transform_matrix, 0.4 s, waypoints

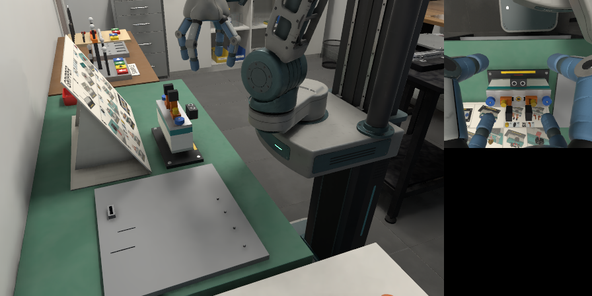R 297 -94 1094, 1 0 -100, 73 68 1, 109, tips 0 -64 157, 64 0 158, 0 64 157, -64 0 158. Base. Camera 576 738 1359, -30 -79 -53, -93 36 -1
matrix: -0.683 0.731 0.007 0.297 0.731 0.683 0.001 -0.094 -0.004 0.005 -1.000 1.094; gripper: 0.109; thumb: 0.000 -0.064 0.157; index: 0.064 0.000 0.158; middle: 0.000 0.064 0.157; ring: -0.064 0.000 0.158
base: 0.000 0.000 0.000

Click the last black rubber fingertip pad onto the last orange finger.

matrix: -0.686 0.728 0.001 0.296 0.728 0.686 0.002 -0.094 0.000 0.002 -1.000 1.094; gripper: 0.110; index: 0.065 0.000 0.157; middle: 0.000 0.065 0.157; ring: -0.065 0.000 0.158
base: 0.000 0.000 -0.001
